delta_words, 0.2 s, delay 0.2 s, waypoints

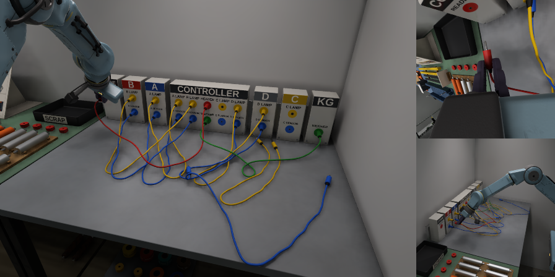R -351 284 819, -27 77 58, 86 46 -21, 11. Base. Camera 1238, 1 47 88, 100 -1 0

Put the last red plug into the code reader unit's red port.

R left 17 down 20 away 52 tipaway 0 close 11 B500500500
